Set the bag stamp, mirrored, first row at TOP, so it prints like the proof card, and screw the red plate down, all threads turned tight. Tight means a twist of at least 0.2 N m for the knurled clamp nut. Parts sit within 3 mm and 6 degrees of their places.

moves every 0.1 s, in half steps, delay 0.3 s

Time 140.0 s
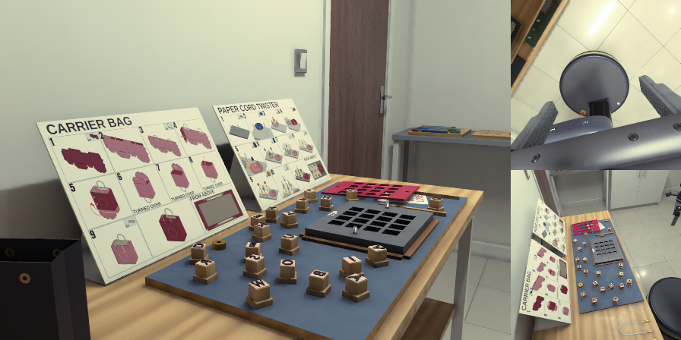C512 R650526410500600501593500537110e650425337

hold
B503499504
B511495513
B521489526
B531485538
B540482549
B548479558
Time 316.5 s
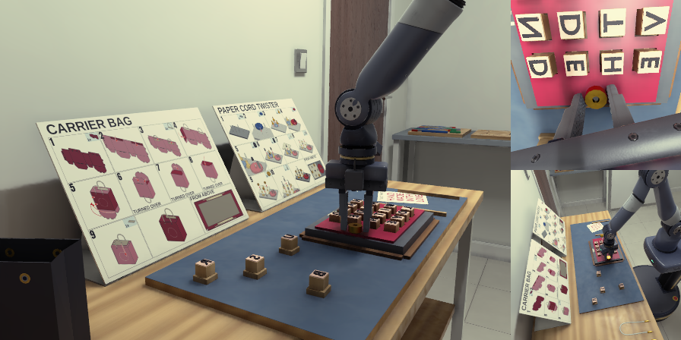C512 R547572456500600500594500467031e584442431

R501500501500388500500
R501500499500388500500
R501498499500388500500
R501498499500388500500
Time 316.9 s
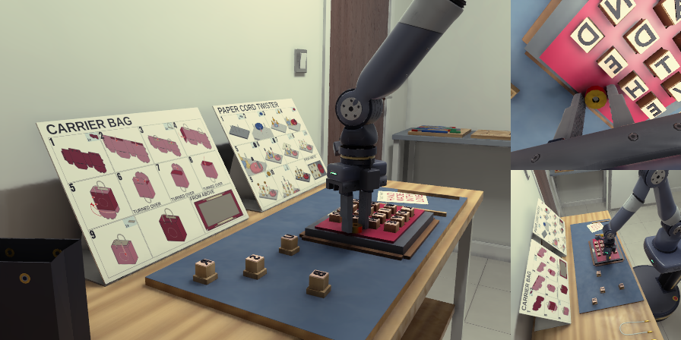C512 R547572456499600500581500558031e585442431

R500500500500390500500
R501500501500404500500
R501498501500430500500
R503498500500460500500
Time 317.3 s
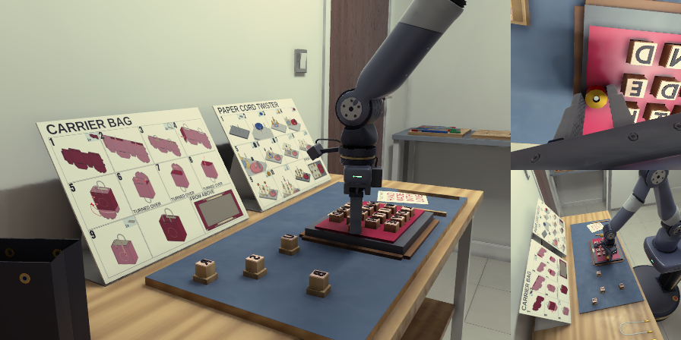C512 R547572456500600500510500599031e585442431

R501500499500486500500
hold
hold
R501498501500500500469
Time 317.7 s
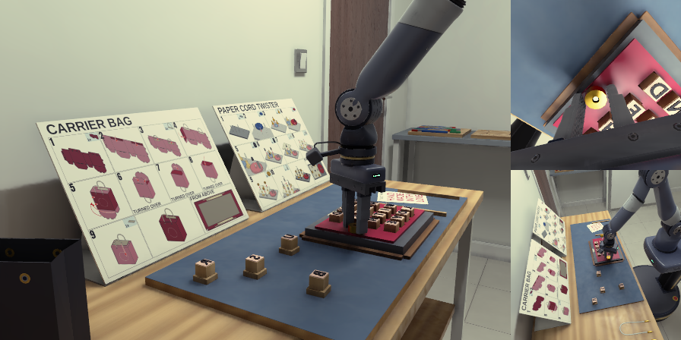C512 R547572456500600500457499590031e585442431

hold
hold
hold
R501500499499506501500
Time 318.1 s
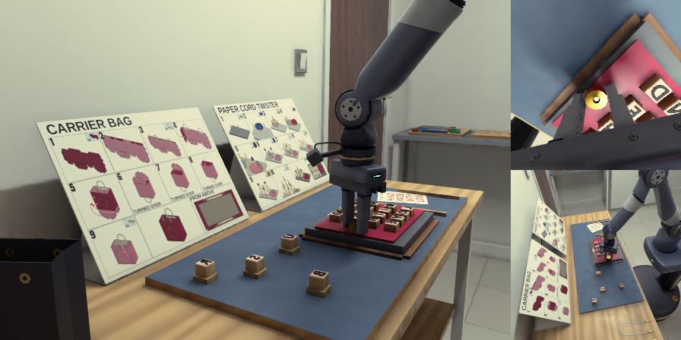C512 R547572456500600500456500590030e584442431

R501500499500530500500
R501500499500558500500
R501500499500584500500
R501500499500602500500
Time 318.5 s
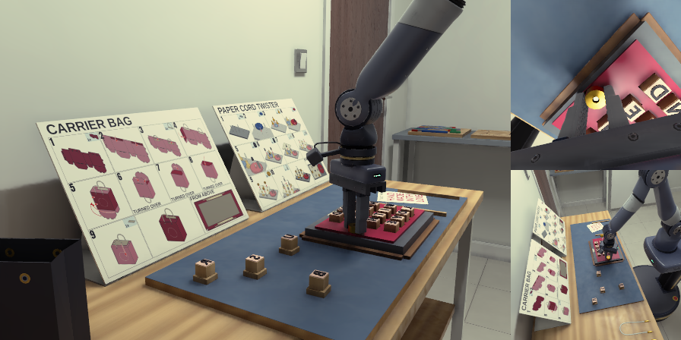C512 R547572456500600500457500590024e585442431

R501500499500610500500
R501500499500612500500
R501500499501614499500
R501500499501612499500
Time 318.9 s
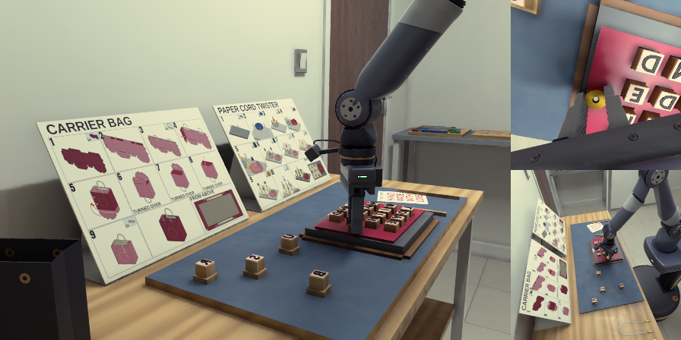C512 R547572456500600500515500599024e585442431

R501500499501610499500
R501500499501612499500
R501500499501614499500
R501500499501612499500
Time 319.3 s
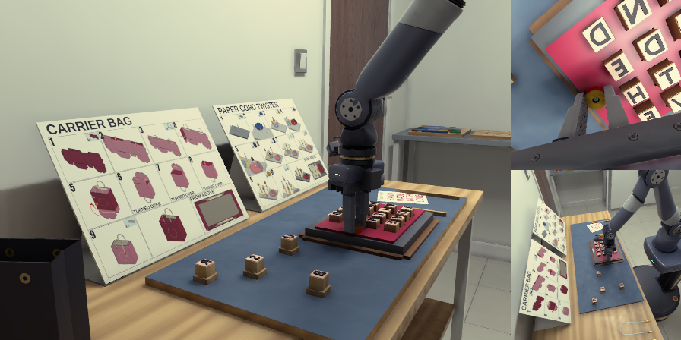C512 R547572456500600500584500554024e584442431

R501500499500614500500
R501500499500610500500
R501500499499592499500
R501500499499574499500
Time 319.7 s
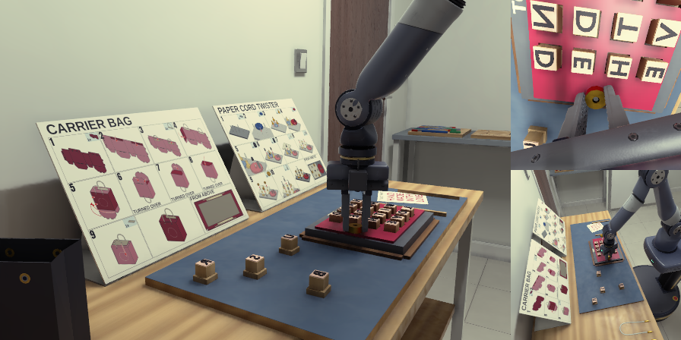C512 R547572456500600500596500473024e584442431

R501500499500556500500
R501500499499542499500
R501500499499534499500
R501500499500532500500
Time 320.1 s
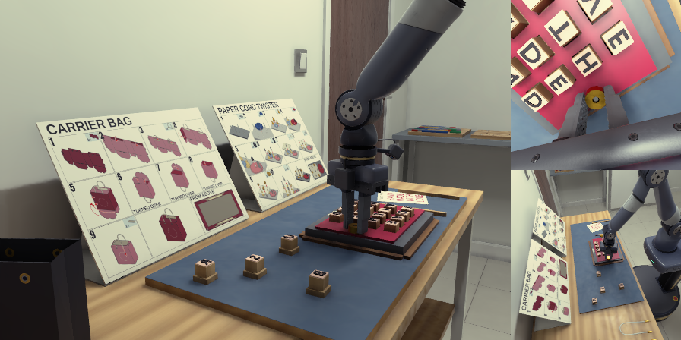C512 R547572456500600500555500417024e584442431

R501500499499534499500
R501500499499532499500
R501500499500520500500
hold
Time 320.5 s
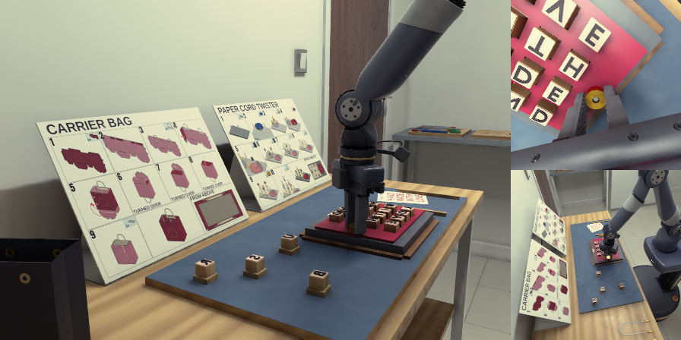C512 R547572456500600500530500405024e584442431

hold
R501500499500504500510
R501500499500504500507
hold
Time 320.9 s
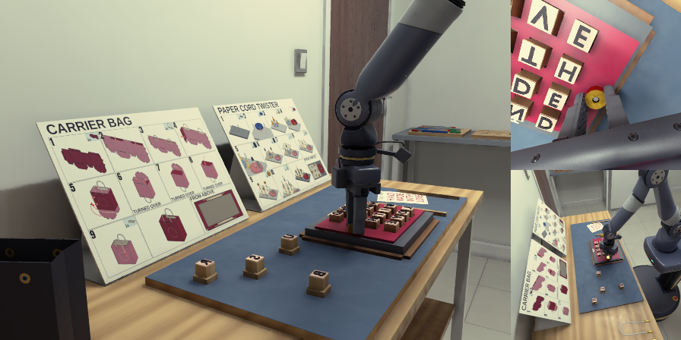C512 R547572456500600500516500401024e584442431

R501498501500500500500
R501496501
R500482500
R501470501500498500500
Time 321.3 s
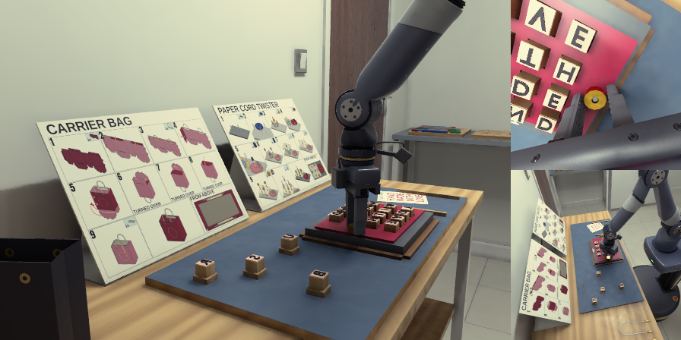C512 R547572456500600500514500401031e584442431

R506464506500486500500
R512468514500470500500
R520480528500444500500
R528494538499420501500
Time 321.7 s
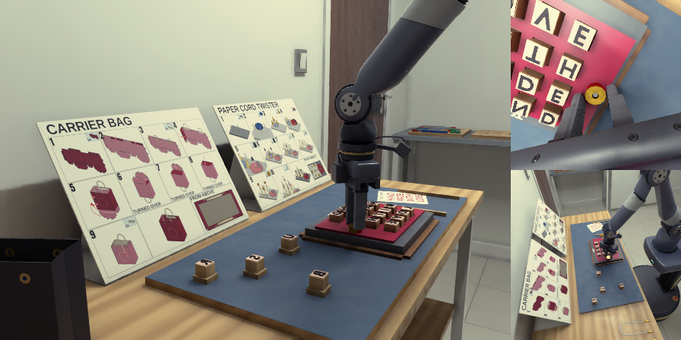C512 R547569456500600500515500401031e586440430

R532500542499406501500
R533500543500402500500
R533500546500400500500
R533500546500400500500
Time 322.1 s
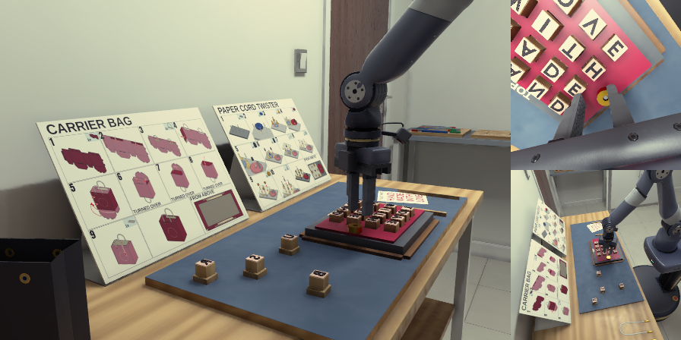C512 R551565461500600500553500415031e591438430

R533498546500400500500
R535498545500400500500
R533500543500400500500
R532500545500398500500
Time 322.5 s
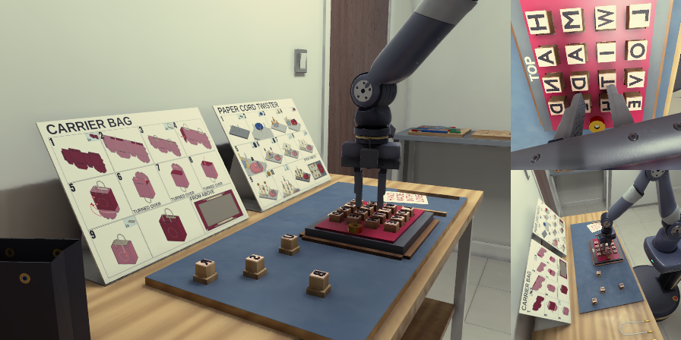C512 R557565470500600500594500465031e594439435

R532500545500400500500
R535500545500400500500
R535498545500400500500
R532498545500400500500
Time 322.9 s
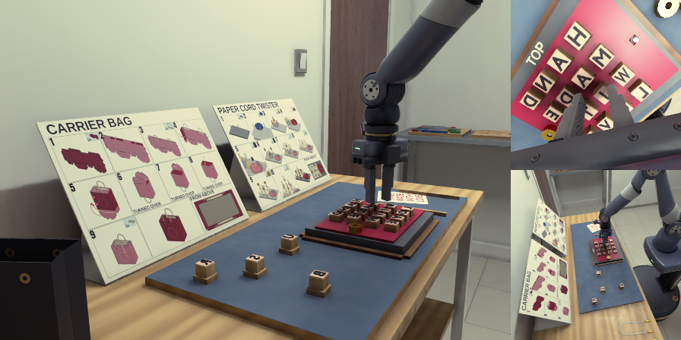C512 R565565481500600500588500548031e598440440

R532500545501398501500
R533500543500400503500
R535498545500400500500
R533502546500400500500
